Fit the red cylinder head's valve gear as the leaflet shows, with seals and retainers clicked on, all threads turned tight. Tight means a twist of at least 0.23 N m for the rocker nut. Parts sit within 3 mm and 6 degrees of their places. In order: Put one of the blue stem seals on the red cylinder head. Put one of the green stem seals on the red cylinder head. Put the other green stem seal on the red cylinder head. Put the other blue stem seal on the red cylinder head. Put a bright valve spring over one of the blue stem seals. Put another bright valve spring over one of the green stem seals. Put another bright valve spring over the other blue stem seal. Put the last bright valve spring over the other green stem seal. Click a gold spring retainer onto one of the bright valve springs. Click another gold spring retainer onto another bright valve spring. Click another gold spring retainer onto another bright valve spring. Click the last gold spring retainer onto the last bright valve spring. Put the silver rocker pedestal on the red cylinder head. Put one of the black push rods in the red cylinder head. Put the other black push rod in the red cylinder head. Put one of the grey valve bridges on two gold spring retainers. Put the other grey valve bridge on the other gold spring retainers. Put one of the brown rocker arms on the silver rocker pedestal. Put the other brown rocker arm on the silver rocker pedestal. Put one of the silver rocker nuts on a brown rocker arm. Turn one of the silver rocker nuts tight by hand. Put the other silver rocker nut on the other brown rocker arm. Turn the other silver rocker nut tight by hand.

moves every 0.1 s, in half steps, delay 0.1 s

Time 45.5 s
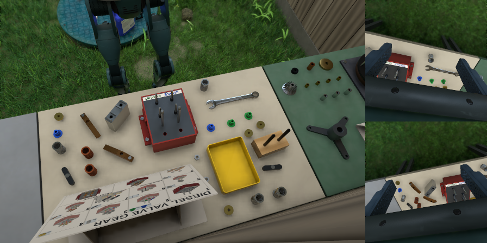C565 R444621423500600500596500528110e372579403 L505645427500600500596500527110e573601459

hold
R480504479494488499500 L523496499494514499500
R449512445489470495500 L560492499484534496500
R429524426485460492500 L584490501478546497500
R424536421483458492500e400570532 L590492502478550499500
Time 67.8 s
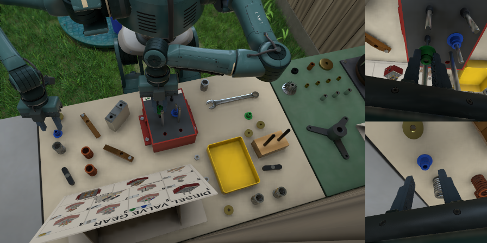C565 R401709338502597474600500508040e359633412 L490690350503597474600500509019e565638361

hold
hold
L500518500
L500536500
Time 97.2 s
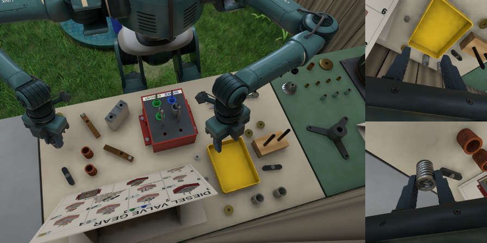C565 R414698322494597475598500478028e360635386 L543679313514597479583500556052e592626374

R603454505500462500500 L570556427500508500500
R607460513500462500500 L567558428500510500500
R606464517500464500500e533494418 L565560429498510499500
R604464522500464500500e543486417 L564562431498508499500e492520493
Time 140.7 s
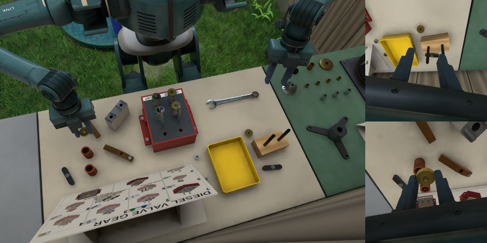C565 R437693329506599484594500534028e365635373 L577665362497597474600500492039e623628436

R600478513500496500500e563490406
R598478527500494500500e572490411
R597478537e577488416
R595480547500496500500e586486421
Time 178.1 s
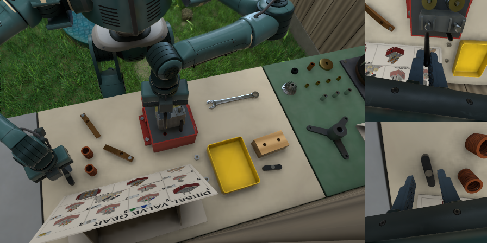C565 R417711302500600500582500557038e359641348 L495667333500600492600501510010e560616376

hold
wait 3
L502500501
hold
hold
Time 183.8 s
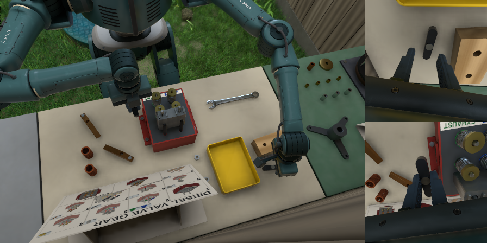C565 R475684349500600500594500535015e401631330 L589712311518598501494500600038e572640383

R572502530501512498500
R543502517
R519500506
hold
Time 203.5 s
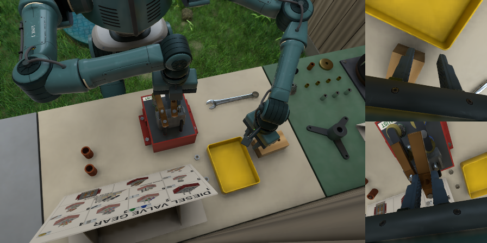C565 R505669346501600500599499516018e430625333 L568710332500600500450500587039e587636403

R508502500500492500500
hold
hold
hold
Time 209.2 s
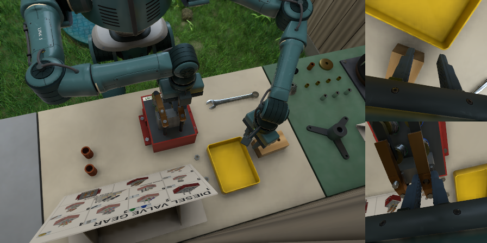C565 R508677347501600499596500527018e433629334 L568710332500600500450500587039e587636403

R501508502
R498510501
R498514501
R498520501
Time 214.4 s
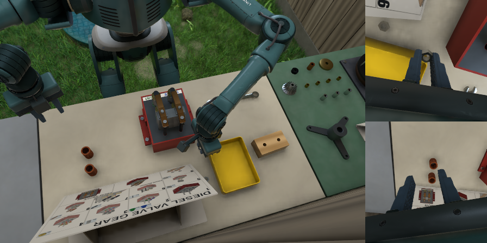C565 R421664330500600499581500558040e352631355 L526704325501600500464501593016e571635382

L502428530502448501500e520460523
L484422518500424500500e504456507
L477428514500416500500e498462501
L479438515502416501500e496466501
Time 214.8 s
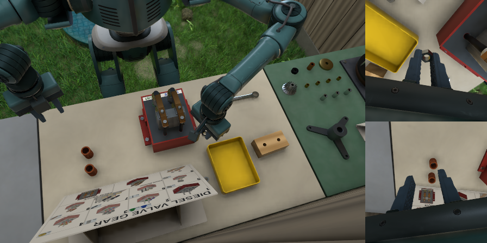C565 R421664330500600499581500558040e352631355 L526689331500600500430501572016e576627387

L481446513502416501500
L480454513500416500500
L479462515500416500500
L479470515500416500500
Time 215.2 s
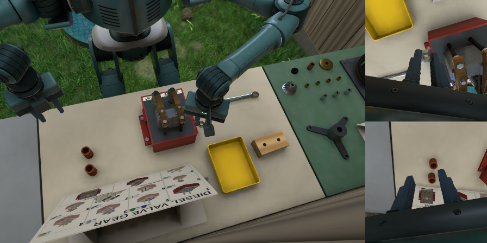C565 R421664330500600499581500558040e352631355 L522678334500600500402500518016e575621387

L481476513500416500500
L480482513500414500500
L479486515502414501500e494478500
L479490515502416501500
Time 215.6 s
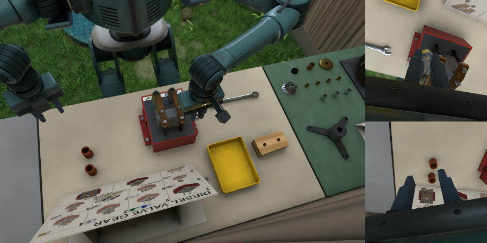C565 R421664330500600499581500558040e352631355 L518674337500600500410500457016e574617387

L479492515500416500500
L481496513500416500500
L481498513500416500500
L481500513500414500500
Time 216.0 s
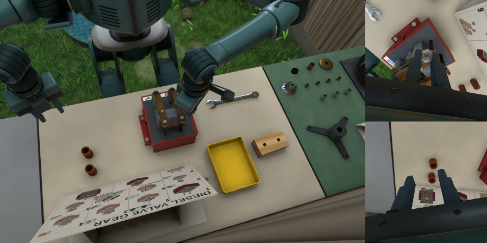C565 R421664330500600499581500558040e352631355 L513672340500600500458500409016e572613387

L479502515500414500500
L479502515500416500500
L480502513500416500500e490478499
L484502512500428500500e489474501
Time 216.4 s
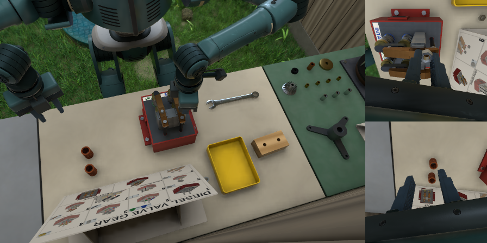C565 R421664330500600499581500558040e352631355 L509672343500600500512500401016e571611387

L485500510501452502500e482456505
L488500507501470502500e455402518
L491500503500474500500e431376528
L495498503498474499500e425392528
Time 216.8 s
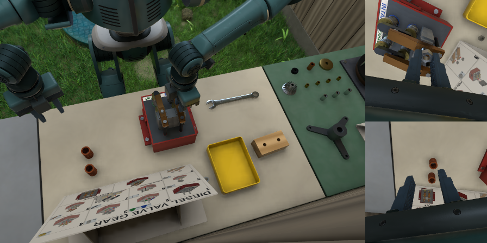C565 R421664330500600499581500558040e352631355 L506673345500600501544501410016e565599388

L495498503500474500500e431420523
L498498501500478500500e445444517
L498498501500486500500e463466512
L498500501500492500500
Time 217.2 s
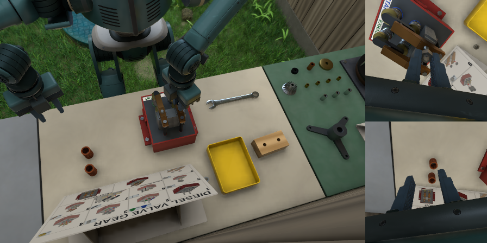C565 R421664330500600499581500558040e352631355 L506673345500600500559500420016e551580393

hold
hold
hold
L502508501
L504516501
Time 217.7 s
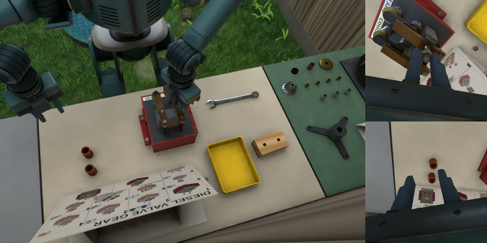C565 R421664330500600499581500558040e352631355 L506673345500600500561500421016e549579393

L502522501e493502494
L500522500e490500493
L500514500e493500496
hold
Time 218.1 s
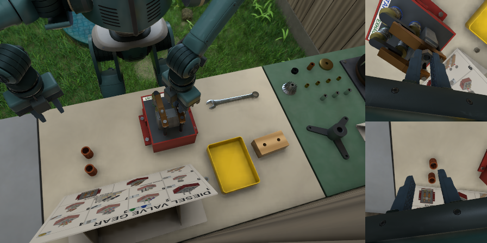C565 R421664330500600499581500558040e352631355 L506677345500600500561500421016e547579392

L502504501500500500500
hold
L502504501500508500500
L502504501500544500500
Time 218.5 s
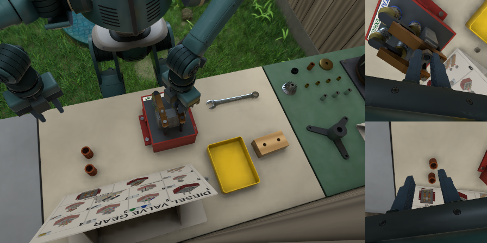C565 R421664330500600499581500558040e352631355 L506677345500600500561500421016e547579392

L502504501500584500500
L502504501500602500500
L504504501501606498500
L504504499499608498500
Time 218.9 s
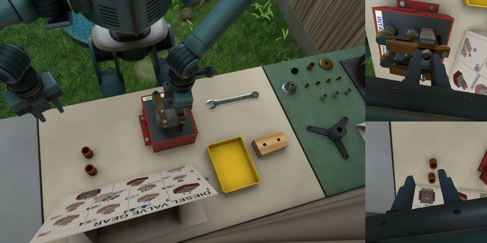C565 R421664330500600499581500558040e352631355 L505677346499600500506500400016e552583391

L504504499498610499500
L505504497500610500500
L505504497498608499500
L506504495498608499500e521528494
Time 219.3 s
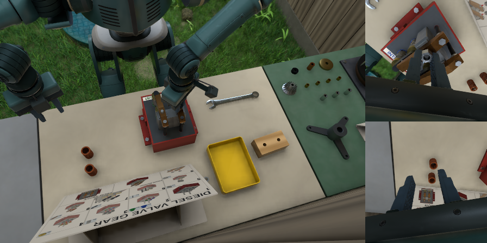C565 R421664330500600499581500558040e352631355 L506677346500600501433500425016e559590389

L506504495498608499500
L504504495498608499500
L504504493498608499500
L504504493498608499500e514524496
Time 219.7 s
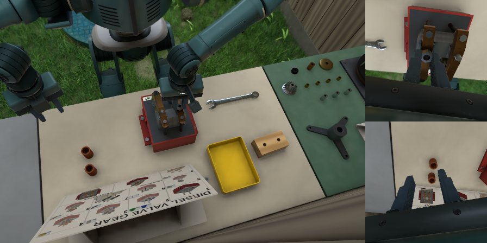C565 R421664330500600499581500558040e352631355 L506677346500600501400500494016e563596388

L502504492498608499500e510522495
L502504492498608499500e510522495
L500502492498610499500e510524495
L500502492500608500500e510524495
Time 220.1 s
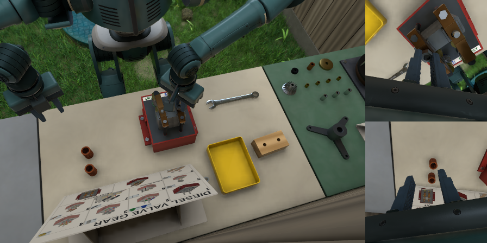C565 R421664330500600499581500558040e352631355 L507677346500600501425500567016e566600387

L500502494499608502500e507520496
L498500493498608501500
L498500493498608501500
L497500495499608502500
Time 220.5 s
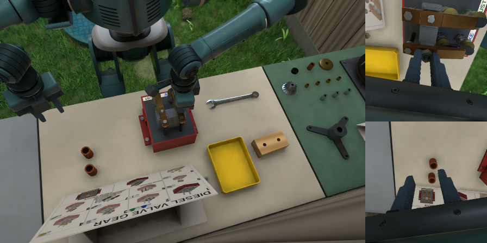C565 R421664330500600499581500558040e352631355 L507677346501600500494500600016e568605386

L497500495500610500500
L497498497499610502500e505514497
L497498497499608502500
L496498499500608500500
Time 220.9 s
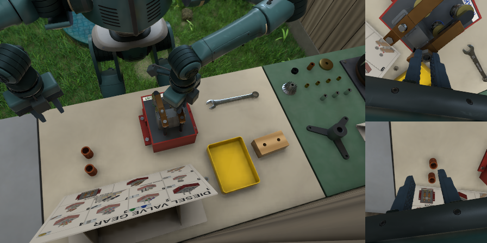C565 R421664330500600499581500558040e352631355 L506677345500600500567500574016e569609385

L498498499500606500500
L498496499500606500500e504512499
L499496502500608500500
L499496502500608500500
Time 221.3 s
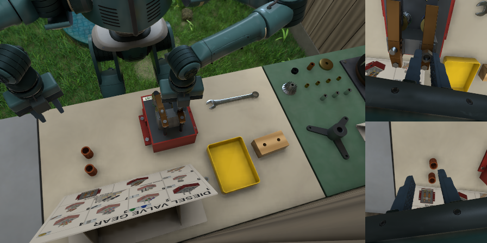C565 R421664330500600499581500558040e352631355 L506677345500600500600500505016e570613385

L501494502500600500500e501510498
L501494502500564500500
hold
hold
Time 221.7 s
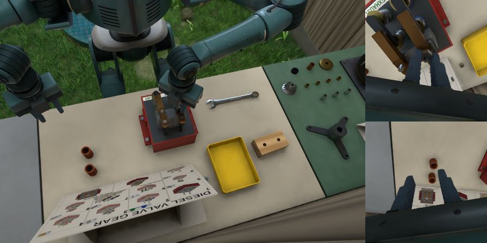C565 R421664330500600499581500558040e352631355 L505677345500600500586500449016e570615384

hold
L504494501500500500511
hold
hold
hold
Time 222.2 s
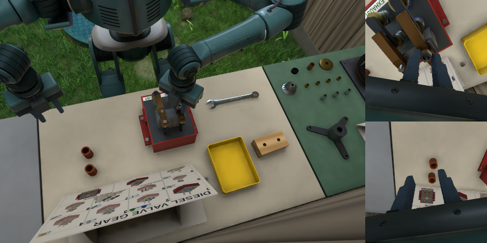C565 R421664330500600499581500558040e352631355 L506676345500600499586500448027e570615385

L500502500501474498500
L500502500500432500500
L500500500500402500500e496486501
L500500500500392500500
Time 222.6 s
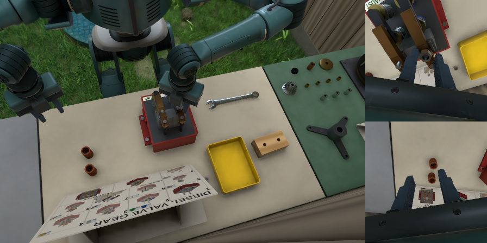C565 R421664330500600499581500558040e352631355 L506676345500600499595500469027e570614385

L500500500500390500500
L500502500499390502500e495484503
L500502500499390502500
L499500502500392500500
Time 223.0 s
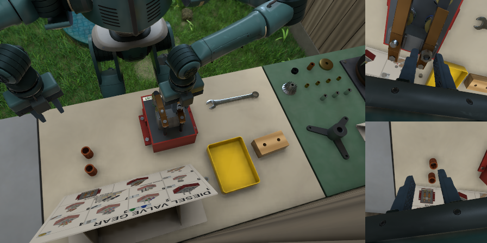C565 R421664330500600499581500558040e352631355 L506677345500600500583500555027e569610385

L500500500500390500500e493480502
L500500500500390500500
L500500500499390502500
L500500500499390502500e493480504
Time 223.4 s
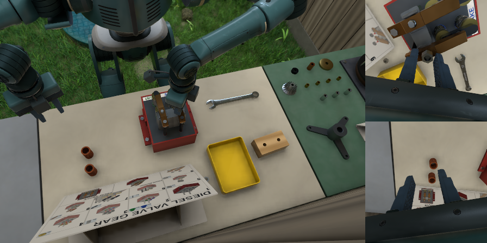C565 R421664330500600499581500558040e352631355 L506677345501600500527500596027e568607386

L500500500500390500500
L500500500500392500500
L500500500500392500500
L500500500500390500500e488476505
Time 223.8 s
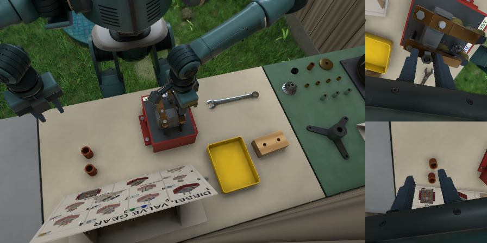C565 R421664330500600499581500558040e352631355 L506677345500600500450500587027e567603386

L500500500500390500500
L500500500500390500500
L500500500499390502500e488474507
L500500500499390502500
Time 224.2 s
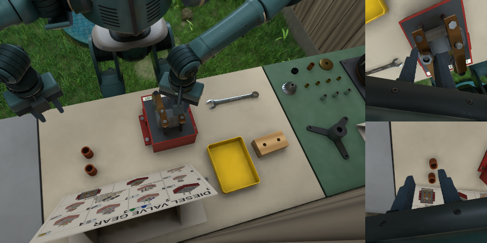C565 R421664330500600499581500558040e352631355 L506677345500600500403500524027e564599387

L499500502500390500500
L499502502502390501500
L498502499500392500500
L498500499500392500500e475468507
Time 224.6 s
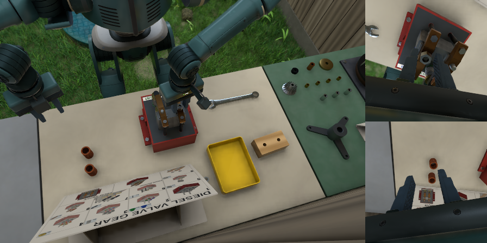C565 R421664330500600499581500558040e352631355 L506677345500600500416500446027e561593389

L500500500500390500500
L500500500500390500500
L500500500502416501500
L500500500500458500500
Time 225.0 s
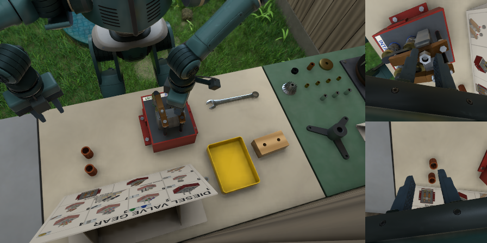C565 R421664330500600499581500558040e352631355 L506677345500600500480500402027e556587390

L500500500500488500500
hold
L501500498500500500481
hold
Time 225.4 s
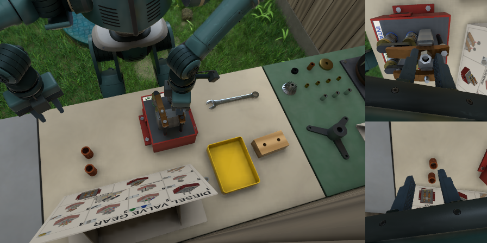C565 R421664330500600499581500558040e352631355 L506677345500600500499500400027e555585390

L500500500
hold
hold
hold
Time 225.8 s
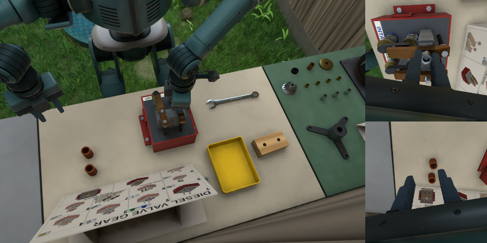C565 R421664330500600499581500558040e352631355 L506677346500600500499500400016e555585390

L501500498500546500500
L501500498500592500500
L501500496500610500500
L501500496500610500500e523526494
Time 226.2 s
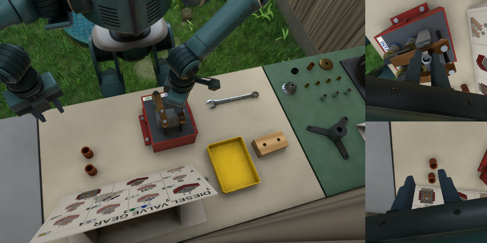C565 R421664330500600499581500558040e352631355 L506677346500600501459501409016e557588390

L501500496498612501500
L501500496498612499500
L501500496500612500500
L501500496500612500500e516526494
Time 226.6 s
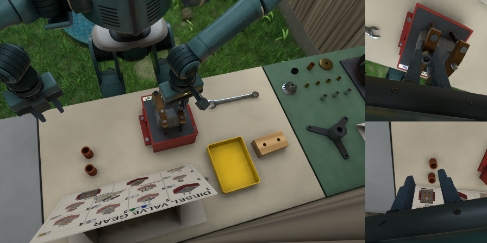C565 R421664330500600499581500558040e352631355 L506677346500600501406500467016e562594388

L501500496498612499500
L501500496499612502500
L501500496500612500500e512522495
L501500496498612499500
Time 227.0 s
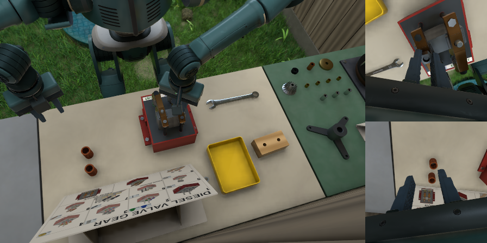C565 R421664330500600499581500558040e352631355 L506677346500600501416500555016e565601387

L501500496498612501500
L501500496500612500500
L501500496500612500500e507516498
L501500496499612502500
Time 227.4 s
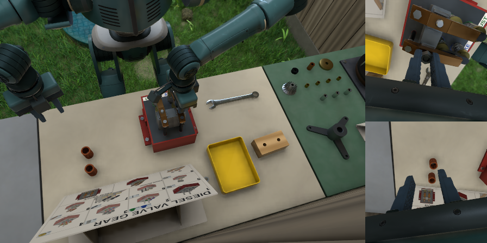C565 R421664330500600499581500558040e352631355 L506677346501600501472500596016e567605386

L501500496500612500500
L501500498500612500500
L501500498499612502500e508514500
L501500498499612502500
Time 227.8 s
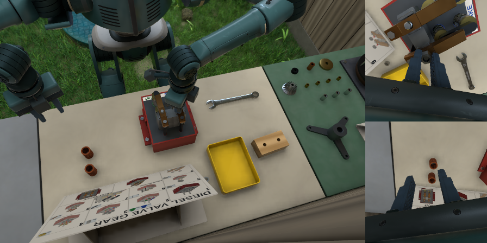C565 R421664330500600499581500558040e352631355 L506678346500600500560500580016e569609385

L501500498500610500500
L501500498500610500500
L501500498500610500500e506514500
L502500499500612500500
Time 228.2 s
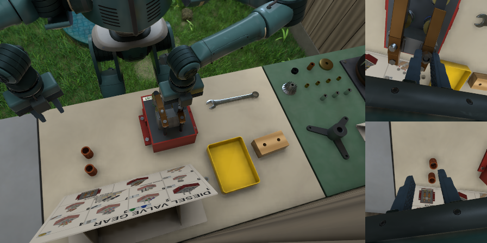C565 R421664330500600499581500558040e352631355 L506678345500600500598500522016e570612385

L502500499500612500500
L502500499500604500500e502510499
L502500499500576500500
L502500499500546500500
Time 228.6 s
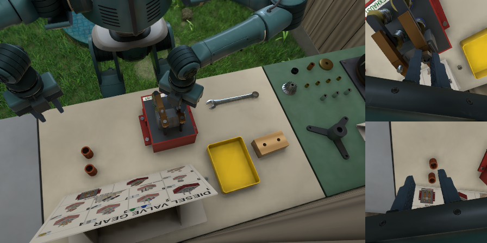C565 R421664330500600499581500558040e352631355 L506678345500600500585500448016e570615384

L502500499500532500500
L502500499500528500500
L502500499500526500500
L502500499500526500500
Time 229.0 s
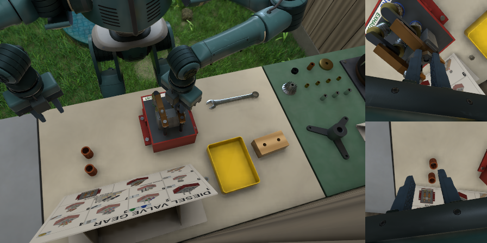C565 R421664330500600499581500558040e352631355 L506678346500600500570500429016e570616384

L501502498500528500500e506536495
L502502499500526500500e507584490
L505502497e508576494
Le504538499
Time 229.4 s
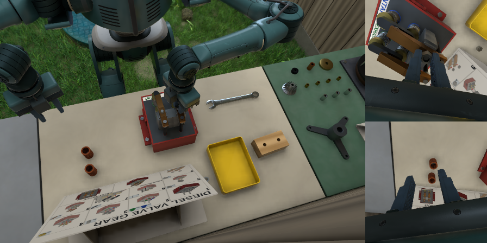C565 R421664330500600499581500558040e352631355 L506678346500600500555500416016e571625383

hold
hold
L505502497500498500511
hold
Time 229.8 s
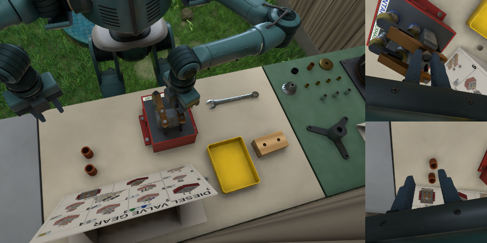C565 R421664330500600499581500558040e352631355 L506678345500600500555500416021e571629383

L502500501
hold
L499500502500490500500
L500500500500450500500
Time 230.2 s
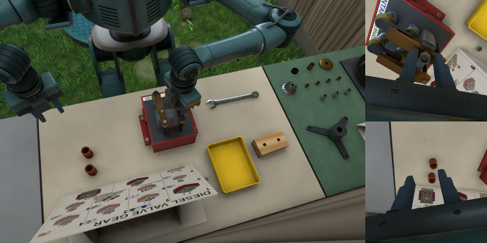C565 R421664330500600499581500558040e352631355 L506678345500600500556500417027e572629383

L500500500500410500500
L498500499500390500500
L498500499500386500500
L500500500500386500500
